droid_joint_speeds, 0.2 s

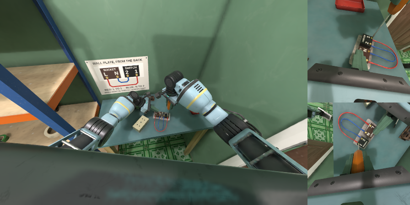R joints 65 6 -55 70 45 -102 -83, 522 -50 950, 6 -1 -100, 75 66 4, 23. L joints 54 3 -26 36 76 -71 -89, 564 33 844, 5 -80 -60, -100 -6 0, 0. Torso joints 520. Base. Head 6 47. Camera 86 8 1444, 68 7 -73, 10 -100 0

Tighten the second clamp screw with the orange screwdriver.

[-0.02, 0.02, 0.02, -0.05, 0.03, 0.04, -0.05, 1.00, 0.00, 0.00, 0.00, 0.00, 0.00, 0.00, 0.00, 1.00, 0.000, 0.000, 0.000, 0.00, 0.00, 0.00]
